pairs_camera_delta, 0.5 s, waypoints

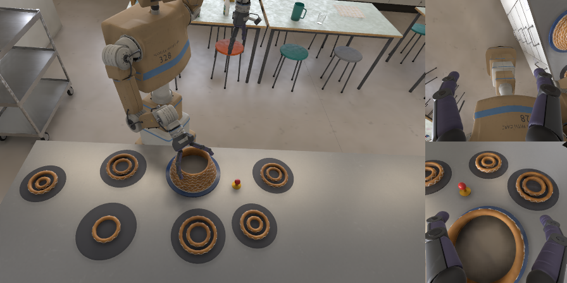R -64 99 1029, 47 85 22, -71 52 -49, 126, tips 0 -87 138, 0 83 140. L 109 -436 1123, -7 64 77, -47 66 -59, 126, tips 0 75 146, 0 -74 147. Base. Camera 994, 8 -63 -77

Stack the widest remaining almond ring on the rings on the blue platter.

R: position x=+26 y=+90 z=-66 rotation rx=-0.4 ry=+3.5 rz=+4.3 thumb thumb_x=+0 thumb_y=-2 thumb_z=-1 index index_x=+0 index_y=+5 index_z=-2 | L: position x=+0 y=+0 z=+0 rotation rx=+0.0 ry=-0.1 rz=+0.1 | base forward=+0 left=+0 turn_left=+0.0
